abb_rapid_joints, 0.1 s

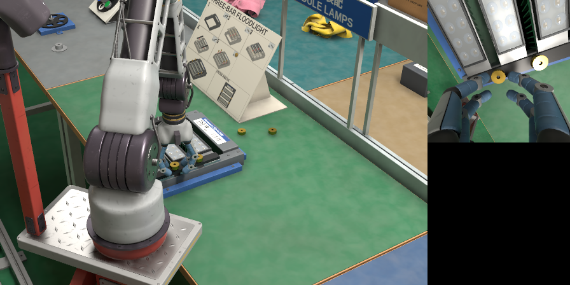R joints -11 35 135 0 10 66, 610 75 79, -1 0 -100, 59 -81 0, 31, tips 18 -23 146, 18 24 147, -18 22 146, -18 -22 146. Torso joints 488. Base. Camera -666 -590 1128, 76 33 -56, 40 -92 0
MoveAbsJ [-11.5,34.8,135.3,-0.1,10.3,65.7], vmax, fine, tool0;
g_MoveTo 30.5;
Set_thumb [17.9,-22.8,146.3];
Set_index [18.4,23.7,146.7];
Set_middle [-18.4,21.8,145.8];
Set_ring [-18.4,-21.7,145.8];
Set_torso [488.3];
Set_base [0.0,0.0,0.0];

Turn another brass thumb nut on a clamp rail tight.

MoveAbsJ [-10.4,35.1,134.3,-1.3,10.9,33.8], vmax, fine, tool0;
g_MoveTo 31.2;
Set_index [18.4,23.7,146.6];
Set_middle [-18.4,22.9,146.0];
Set_ring [-18.4,-23.2,146.8];
